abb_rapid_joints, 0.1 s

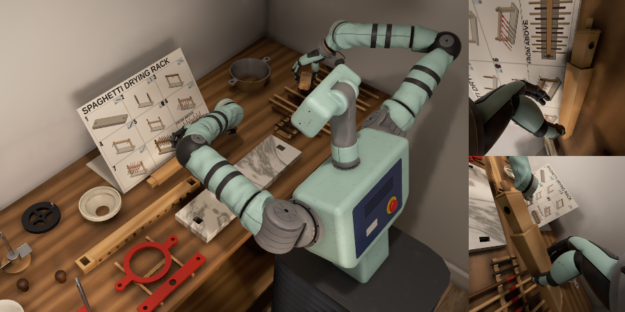R joints 56 125 -32 124 138 -54 11, 442 -330 207, 0 0 -100, 87 50 0, 31, tips 14 18 106, 20 62 105, 3 62 105. L joints 112 25 -96 78 98 -124 106, 615 75 67, -2 71 -71, -100 -2 1, 52, tips 13 -7 105, 18 -72 105, 4 -72 105. Torso joints 143. Base. Camera -287 845 1250, 46 -52 -72, -75 -67 1
T_ROB_R: MoveAbsJ [56.4,124.8,-32.3,124.2,138.0,-54.4,10.9], vmax, fine, tool0;
T_ROB_R: g_MoveTo 30.8;
T_ROB_R: Set_thumb [14.0,18.3,106.2];
T_ROB_R: Set_index [20.2,61.7,105.3];
T_ROB_R: Set_middle [2.6,61.7,104.7];
T_ROB_L: MoveAbsJ [111.7,25.0,-96.2,78.4,98.3,-124.0,106.4], vmax, fine, tool0;
T_ROB_L: g_MoveTo 52.1;
T_ROB_L: Set_thumb [12.7,-7.1,104.7];
T_ROB_L: Set_index [17.7,-71.8,105.4];
T_ROB_L: Set_middle [3.5,-71.8,105.0];
Set_torso [142.8];
Set_base [0.0,0.0,0.0];

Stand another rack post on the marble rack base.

T_ROB_R: MoveAbsJ [56.4,124.9,-32.2,124.2,138.1,-54.5,11.0], vmax, fine, tool0;
T_ROB_R: g_MoveTo 16.1;
T_ROB_R: Set_thumb [14.4,37.7,102.0];
T_ROB_R: Set_index [19.4,52.0,103.3];
T_ROB_R: Set_middle [3.2,53.2,101.9];
T_ROB_L: MoveAbsJ [111.0,24.6,-96.1,77.2,96.7,-123.1,105.4], vmax, fine, tool0;
T_ROB_L: g_MoveTo 52.4;
T_ROB_L: Set_thumb [12.2,-7.0,104.3];
T_ROB_L: Set_index [17.7,-72.0,105.4];
T_ROB_L: Set_middle [3.6,-71.9,104.8];
Set_base [0.1,0.0,0.0];
